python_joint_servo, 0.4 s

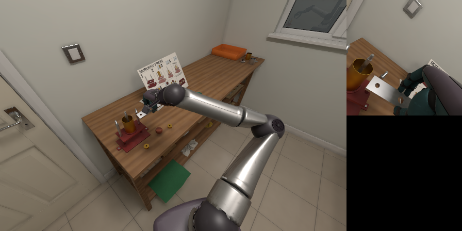R joints 56 71 115 111 -99 62 38, 556 107 216, 31 8 -95, 83 45 31, 25, tips 15 23 125, 24 62 126, 6 62 125, -10 43 56, -22 42 51. Torso joints 619. Base. Camera 22 131 650, 71 -19 -68, -26 -97 0
arm.servo_j([0.970, 1.247, 2.007, 1.929, -1.723, 1.080, 0.660])
arm.gripper.move(0.025)
arm.move_thumb(0.015, 0.023, 0.125)
arm.move_index(0.024, 0.062, 0.126)
arm.move_middle(0.006, 0.062, 0.125)
arm.move_ring(-0.010, 0.043, 0.056)
arm.move_little(-0.022, 0.042, 0.051)
torso.move(0.619)
base.move(0.000, 0.000, 0.000)

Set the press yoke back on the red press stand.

arm.servo_j([0.616, 1.092, 1.951, 1.603, -1.490, 1.282, 0.608])
arm.gripper.move(0.010)
arm.move_thumb(0.017, 0.045, 0.118)
arm.move_index(0.022, 0.050, 0.122)
arm.move_middle(0.005, 0.053, 0.121)
arm.move_ring(-0.011, 0.043, 0.055)
arm.move_little(-0.021, 0.041, 0.051)
